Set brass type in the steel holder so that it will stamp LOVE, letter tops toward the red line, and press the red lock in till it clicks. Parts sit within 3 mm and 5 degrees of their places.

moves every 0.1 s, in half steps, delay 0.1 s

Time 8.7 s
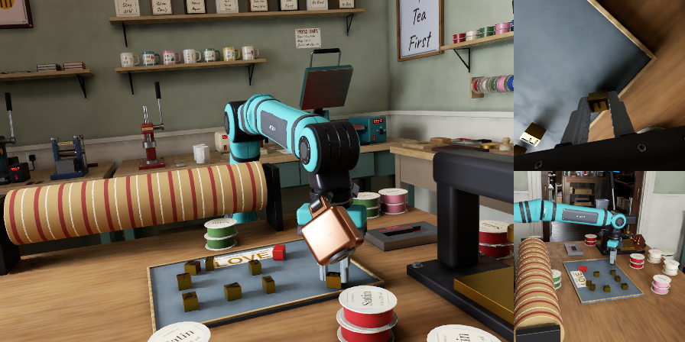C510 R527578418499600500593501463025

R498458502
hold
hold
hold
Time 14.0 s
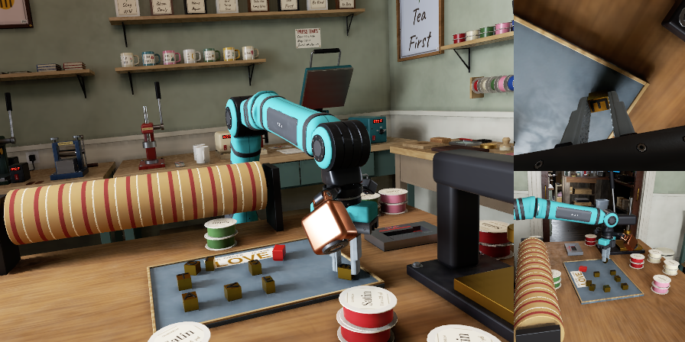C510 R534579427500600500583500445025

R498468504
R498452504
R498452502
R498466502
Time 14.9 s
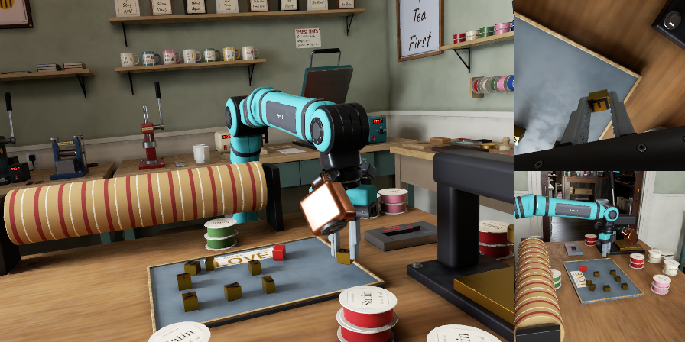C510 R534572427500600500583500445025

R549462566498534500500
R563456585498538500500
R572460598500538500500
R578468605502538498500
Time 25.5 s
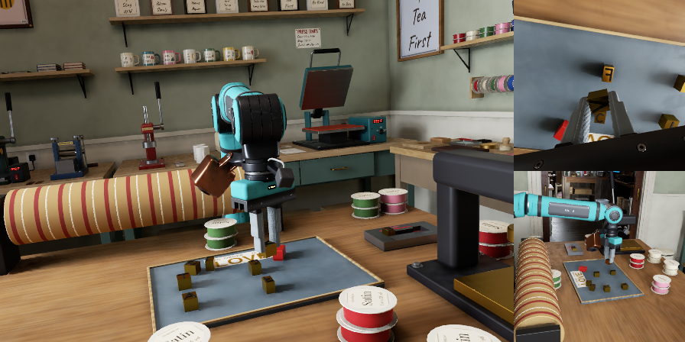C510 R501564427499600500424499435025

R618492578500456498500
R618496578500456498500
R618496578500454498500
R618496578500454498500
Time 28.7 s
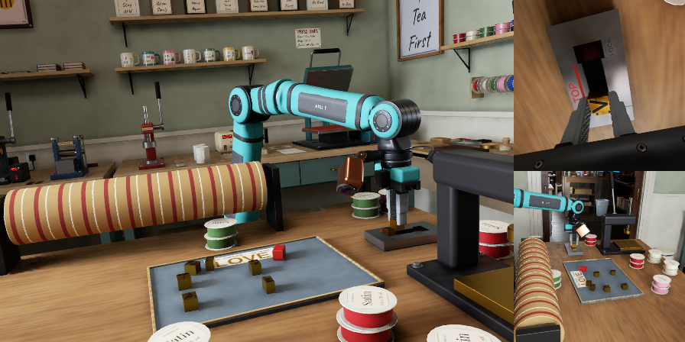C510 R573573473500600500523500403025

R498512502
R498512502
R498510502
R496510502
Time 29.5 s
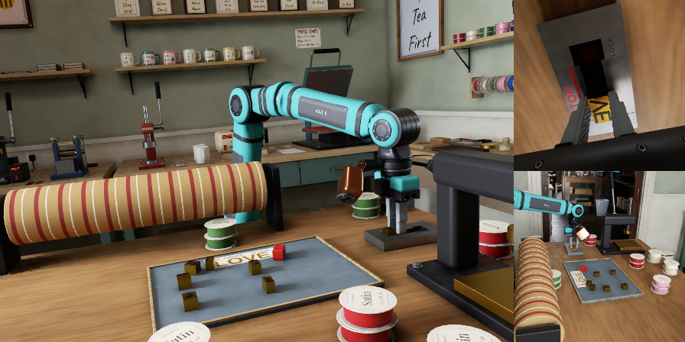C510 R573578473500600500523500403025

hold
hold
R498498502500502500515
R498498502500502500512
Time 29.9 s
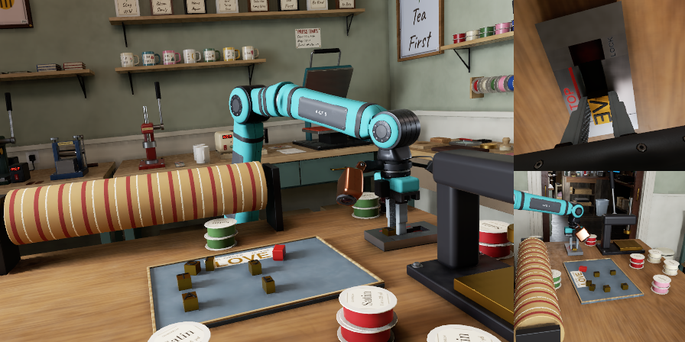C510 R573579473500600500523500403026

hold
hold
R498488502
R498470502
R486454499500494500510
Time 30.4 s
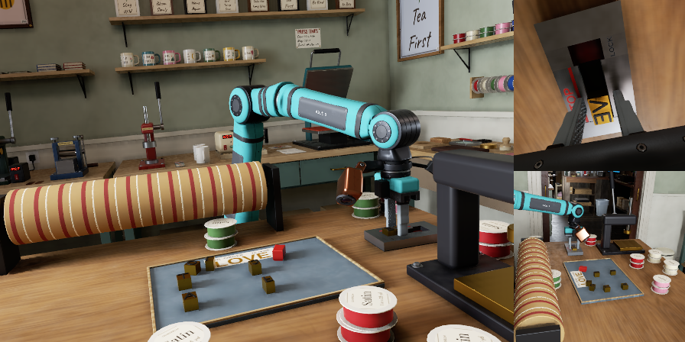C510 R573579473500600500522500402037

R464446493500486500500
R433446487500476500500
R405446478500472498500
R384448474500470498500
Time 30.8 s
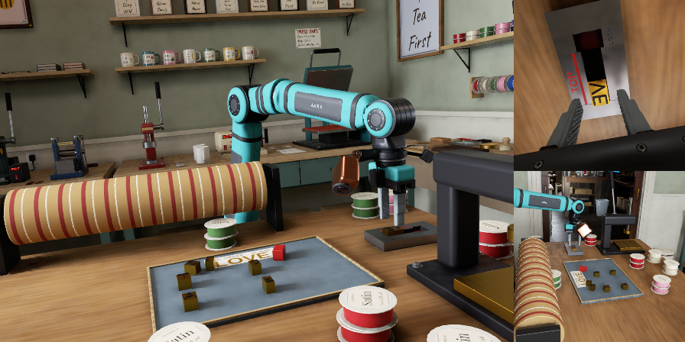C510 R569571472500600500528500404047

R374454472498470500500
R368466469498470500500
R366480469498470502500
R364488469500470502500
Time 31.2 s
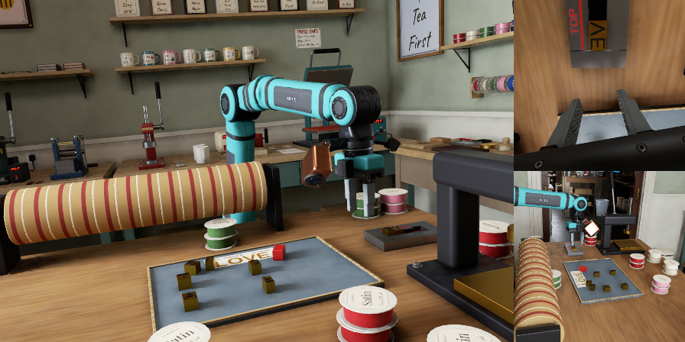C510 R549564467501600500545500411047

R364494469500470502500
R364496469500470502500
R364498467500470500500
R364498469498470500500
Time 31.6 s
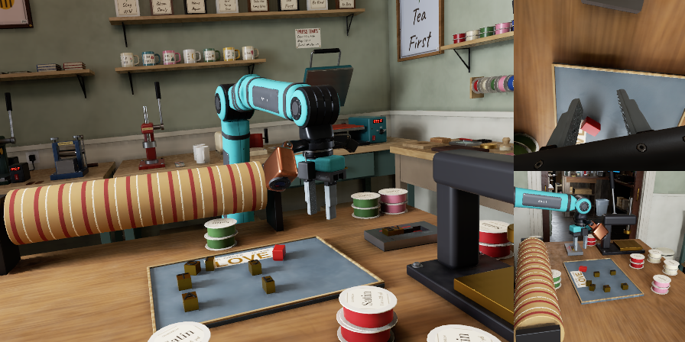C510 R526563461501600500560500420047

R364498469498470500500
R364498469498470502500
R364496469500470502500
R364498467500470502500
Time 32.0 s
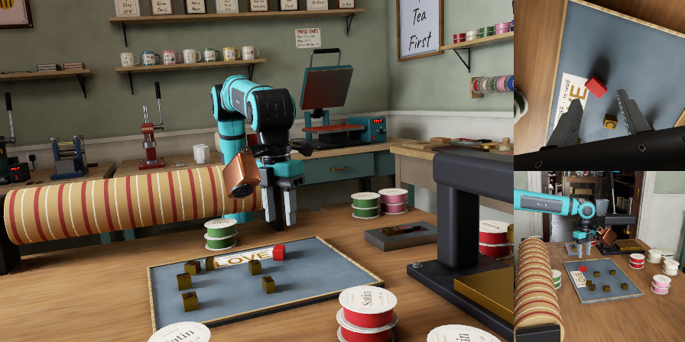C510 R504563456501600500573499432047

R364500469500470502500
R366504469498470502500
R368510469500470502500
R380518472500470500500
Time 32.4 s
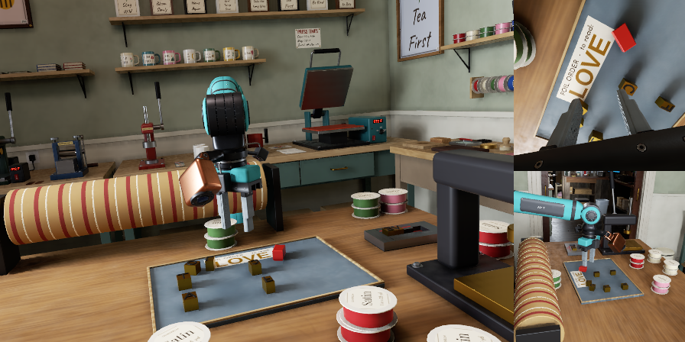C510 R481563450501600500584500446047

R396526475500470500500
R421534482498470500500
R449538490498474502500
R472532494500480502500
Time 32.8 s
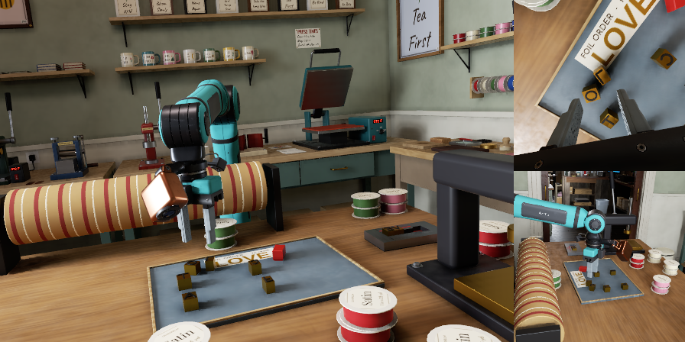C510 R463567445501600500592499462047

R488518499
hold
hold
hold
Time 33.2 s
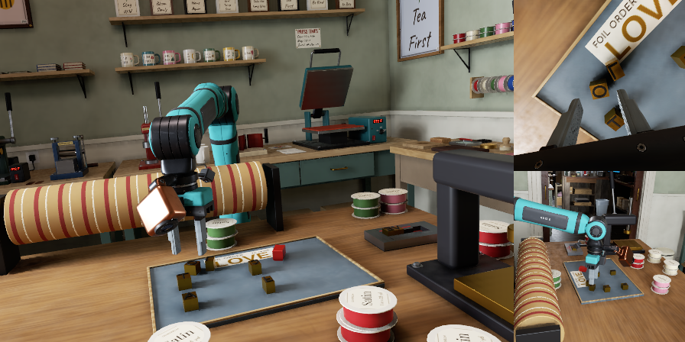C510 R459571444501600501595500470047

hold
R502498502
R504498502
hold
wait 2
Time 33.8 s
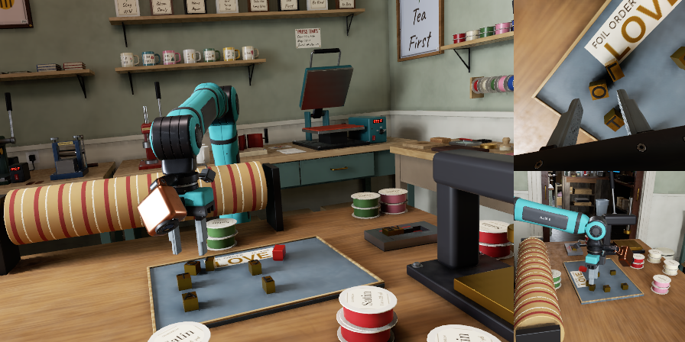C510 R460571445500600501595500470047

R500498502
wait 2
R500512502
R500524500
R500534500
R500534500
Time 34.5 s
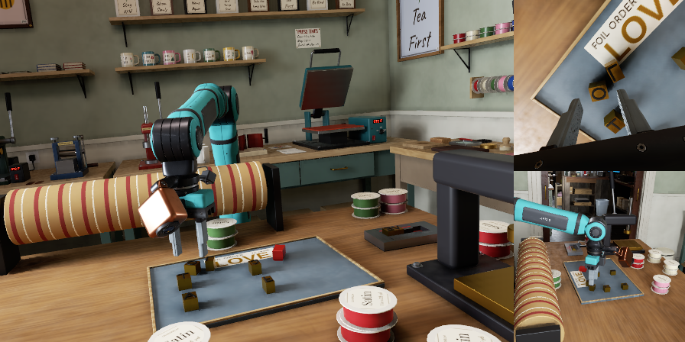C510 R460573445500600501595500470047

R500528502
R500520502
hold
hold
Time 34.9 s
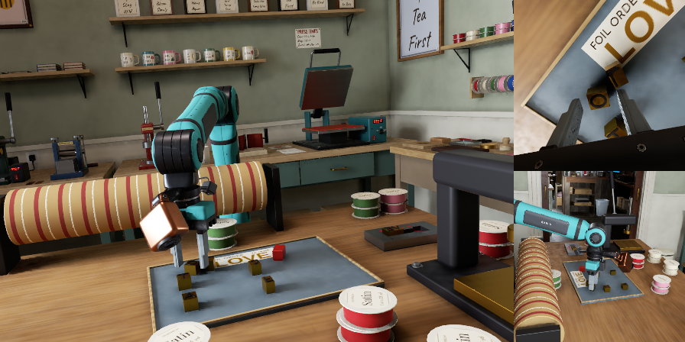C510 R460578444500600501595500470047

hold
R500498502498500500460
R500498502498500500460
R500498502500500500460
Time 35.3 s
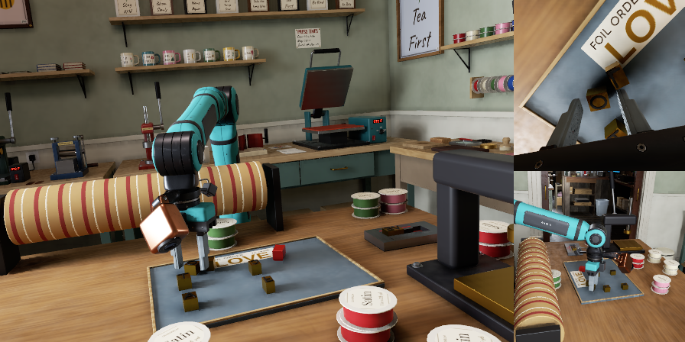C510 R460579444500600500595500470046

R502498502500500500475
hold
hold
R500492502
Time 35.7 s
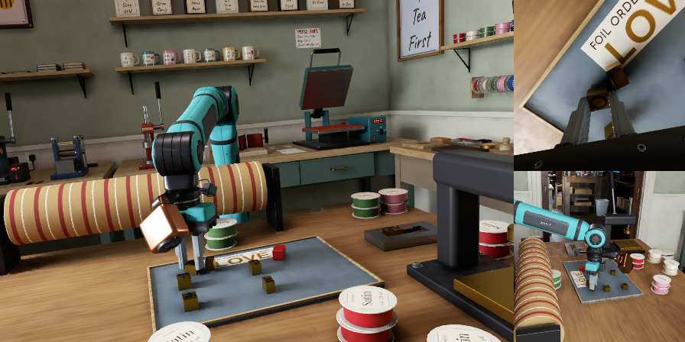C510 R460579444500600500595500470025

R500482502
R500468502
R500454502
R500452502
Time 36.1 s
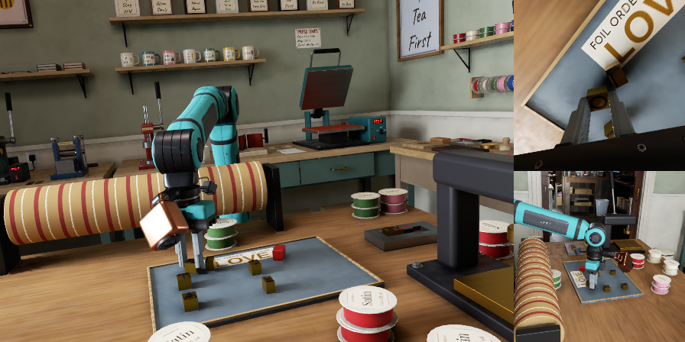C510 R460577444500600500595500470025

R500466502
hold
hold
hold
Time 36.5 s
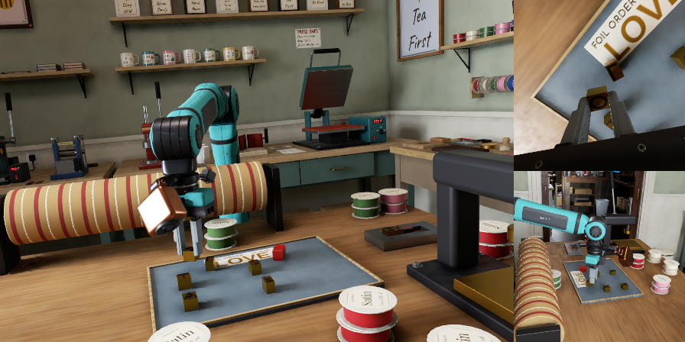C510 R460572445500600500595500470025

R521486508500490500500
R547474514500478500500
R584462523500460500500
R612458529500448500500
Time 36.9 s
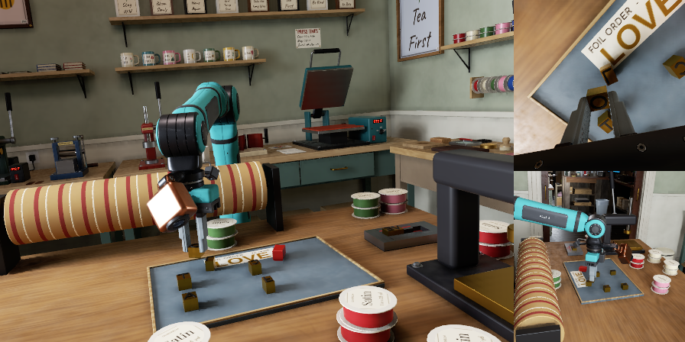C510 R464570446500600500597500477025

R632462535500438500500
R640470535500434500500
R641480538500432498500
R641488538500430498500
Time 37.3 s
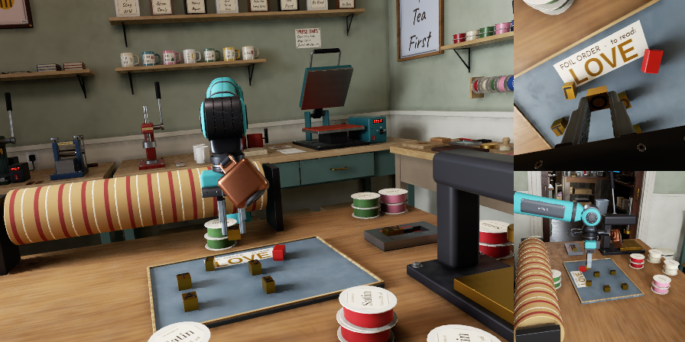C510 R485564451499600500599501512025

R641494538500430498500
R641496538500430498500
R641498538502432498500
R641498538502432498500
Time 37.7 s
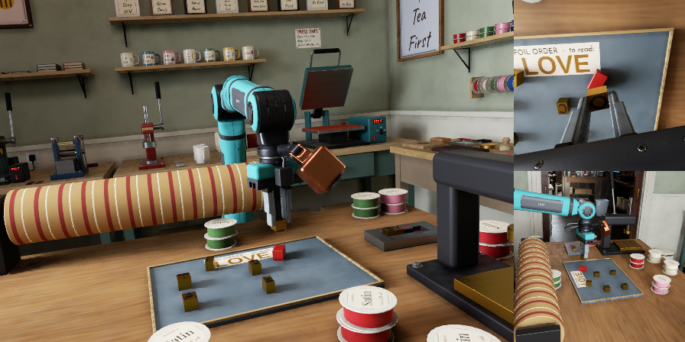C510 R509563457499600500586501550025

R641498538502430498500
R641498538500430498500
R641498538500430498500
R641498538500430498500
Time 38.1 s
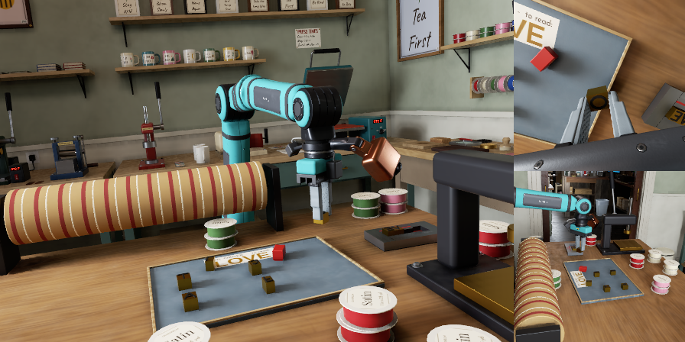C510 R532563463499600500560500580025

R641500538500430498500
R641502538502430498500
R639506537502432498500
R634510535502432498500
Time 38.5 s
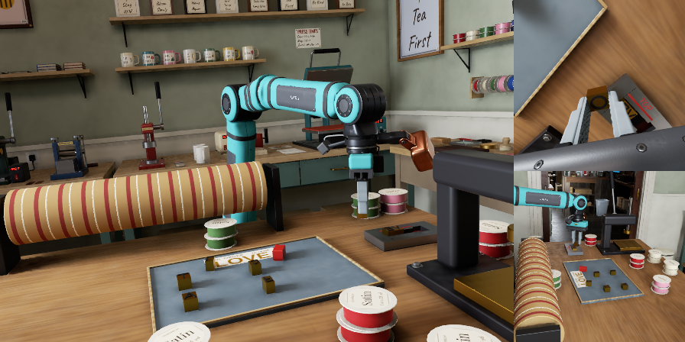C510 R556563468499600500523500597025

R618522532500438498500
R596528526500446498500
R567536519500458498500
R541538511500470500500
